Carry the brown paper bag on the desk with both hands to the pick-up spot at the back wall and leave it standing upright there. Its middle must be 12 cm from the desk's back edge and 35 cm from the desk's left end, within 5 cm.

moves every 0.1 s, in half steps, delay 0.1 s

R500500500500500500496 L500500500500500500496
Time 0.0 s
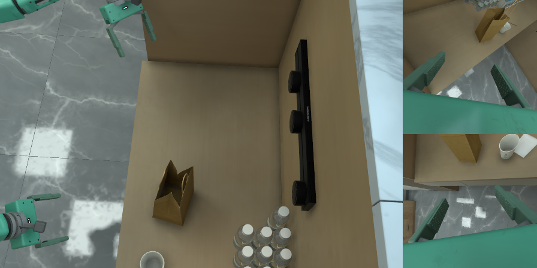C565 R413796328552579533524524406104e292777322 L459776451535572440423487438104e351737451

R502498501 L501500490
R508496500499502498486 L504502472501500498486
R515492500497506495500e501500498 L506504443499500496500e487520480
R521488500496508493476e501500498 L507504419498500493481e481534473
R523484501497508491500e501500496 L507504400498500491500e476538468
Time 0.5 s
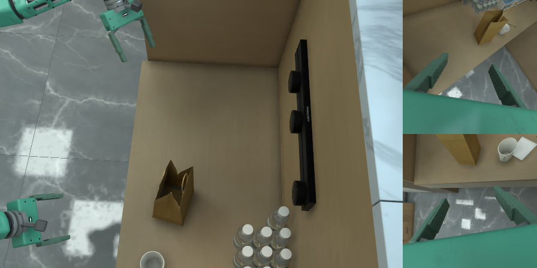C565 R415795328556577530522522405093e292778321 L460777441537571440422488438083e348741447

R527484502495510490477 L507502393498500491487e472528467
R527484502495510490500e504504495 L504502388498500491500e472522469
R529482502495510488484e502498494 L504502388497500491484
R527480500495510488500 L504500388497498489500
R527484502495510488484 L501504390499498489484
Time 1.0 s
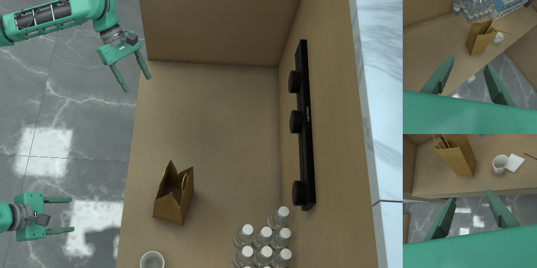C565 R422791328564574523516516403062e293778320 L462777415543567439422493438062e342746440

R527484502495510488500 L499502389499498489500
R527482502497510491484 L498500389497500491484
R527482502497510491500 L496500388497500491500
R527482500495510488489 L496498388497498489489
R525484501495510488500 L495498390499498489500
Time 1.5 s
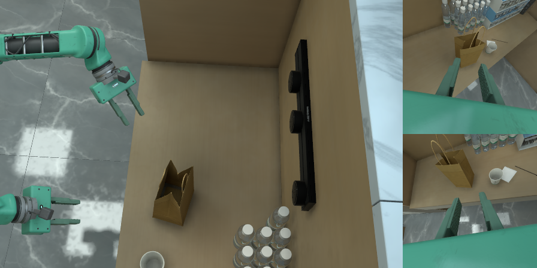C565 R429786328573567512507511401034e295778318 L461778383550561439423500437035e336749434

R525482501495510488500 L493500389499498489500
R525482501495508488500 L496498394497498489500
R523482501497508491500 L494500400497498489500
R517488499498506493500 L494500421
R515490500498504493500 L496498443497500495500
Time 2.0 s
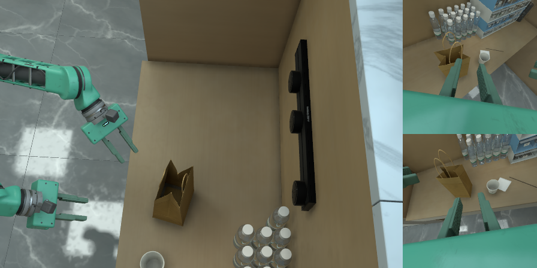C565 R435781328579561504500507400034e298779317 L460778357556556439424506435034e336751429

R508496500 L497498468
hold
L501498498501500498500
hold
L500500500
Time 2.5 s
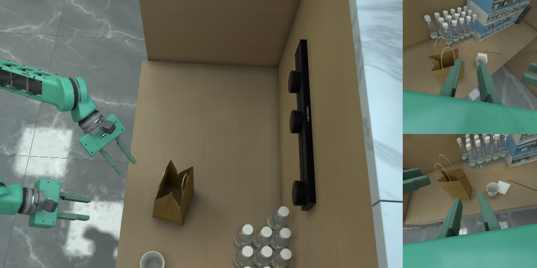C565 R436781328580559504500506400034e298779317 L459777353557555439424507435034e336751428

hold
B503503499
B509511495
B518523490
B527534485
R503498505500502500500 B534542481
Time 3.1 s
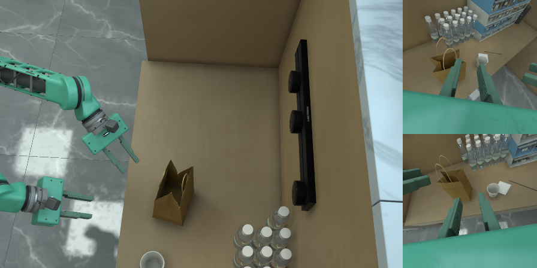C565 R440781331580559502498506400034e303779325 L464778356556555438423507437034e344751435

B538547479
R502500500 B540549478
B538547478
B535544480
B529536483
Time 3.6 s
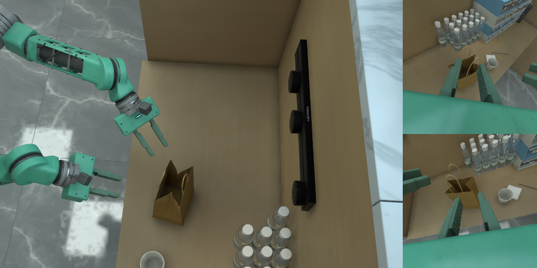C565 R458781345580559495490506401034e321779349 L484777368551555434418507443034e370751456

B522527488
B512516492
hold
hold
hold
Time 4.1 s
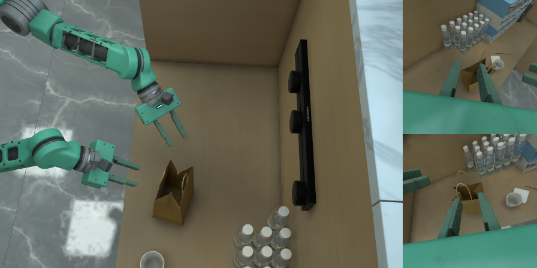C565 R466781351580559493486506401034e327779356 L492777372549555432416507446034e379751462

hold
hold
hold
R508514501 L501514492
R516530503 L505530485
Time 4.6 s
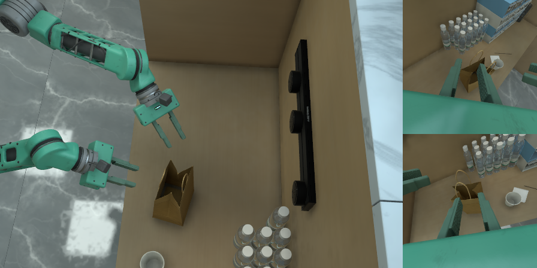C565 R465781350580559493486506401034e327779356 L491777372549555432416507445034e378751462

R526552504500498500500 L508552473500500498500
R534566505 L512566465500498498500
R539570506498498500500 L515572460500498498500
R546566505498498498500 L517566456
R548548502 L523548457
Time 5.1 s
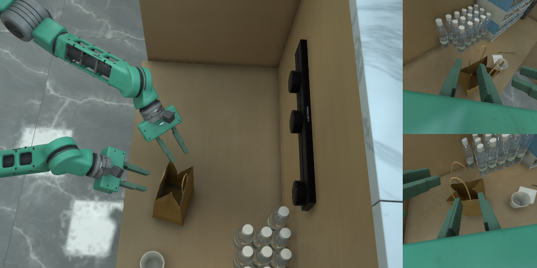C565 R473796351580559493488505401034e331780356 L494792363550554433417508445034e384754457

R551536500500498500500 L527534458
R545518497 L526518464
R535510498 L521512473
R516504499 L508506485
hold
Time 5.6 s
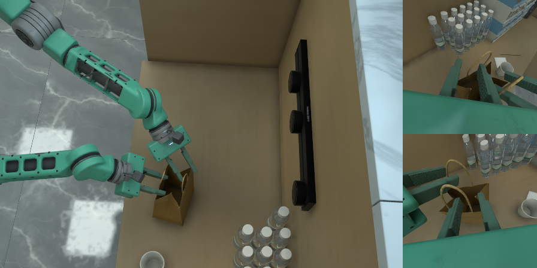C565 R484803351581559494489505401034e339780356 L500799354550554433417508445034e391752451

hold
hold
R500500500500500500466 L500500500500500500466
hold
hold
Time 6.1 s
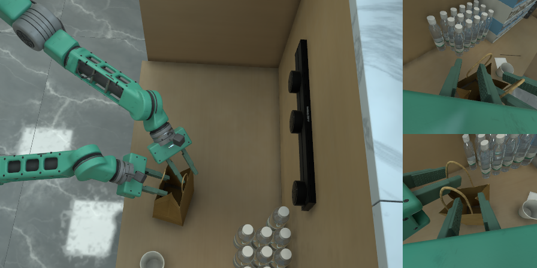C565 R484803351581559494489505401034e340780356 L500799354550554433417508445034e391752451

hold
hold
hold
hold
hold
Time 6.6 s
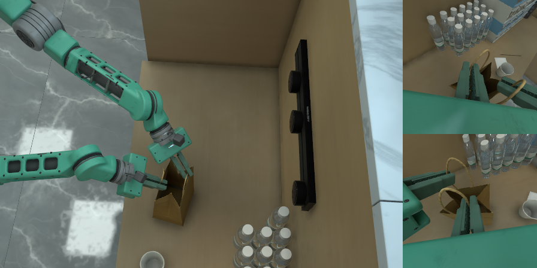C565 R484803351581559494489505401004e340780356 L500799354550554433417508445002e391752451

hold
hold
R500498500 L500498500
R500488500 L500488500
R500478500 L500478500
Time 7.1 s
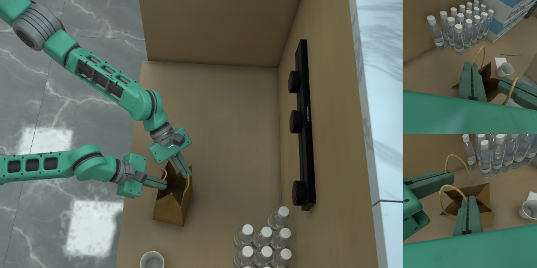C565 R484802351580559494489505401001e340780356 L500799354550554433417508445001e391752451

R500464500 L502464500500500498500
R500460500 L502458500
R500464500 L500462500
R500472500 L500472500
R500486500
